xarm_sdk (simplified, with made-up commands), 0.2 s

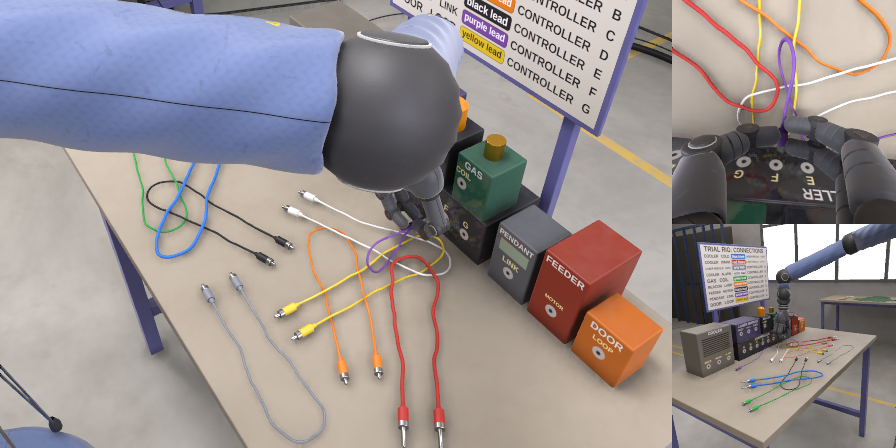R 795 -482 62, 8 -2 -100, 19 98 0, 4, tips 0 -16 159, 15 9 160, -15 13 161. Base. Camera 93 -925 874, 53 47 -70, 66 -75 0
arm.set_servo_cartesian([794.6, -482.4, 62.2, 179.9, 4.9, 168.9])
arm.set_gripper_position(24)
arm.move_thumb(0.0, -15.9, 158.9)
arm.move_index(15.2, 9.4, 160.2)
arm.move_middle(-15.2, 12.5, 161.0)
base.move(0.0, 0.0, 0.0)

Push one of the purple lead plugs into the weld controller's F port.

arm.set_servo_cartesian([805.2, -490.2, 49.7, 180.1, 5.2, 167.0])
arm.set_gripper_position(0)
arm.move_thumb(0.0, -3.4, 151.5)
arm.move_index(15.2, 0.0, 154.6)
arm.move_middle(-15.2, 0.6, 154.7)
base.move(0.0, -0.1, 0.0)
